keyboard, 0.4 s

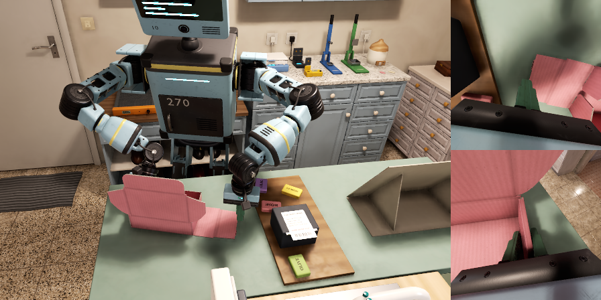R -292 842 831, -24 74 -63, -97 -20 14, 23. L 64 821 785, -1 100 0, -99 -1 14, 0. Base. Camera 870, 1 57 82, 100 -2 0

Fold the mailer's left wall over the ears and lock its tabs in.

R> x1 L> d2 f33 s2 e1 z3
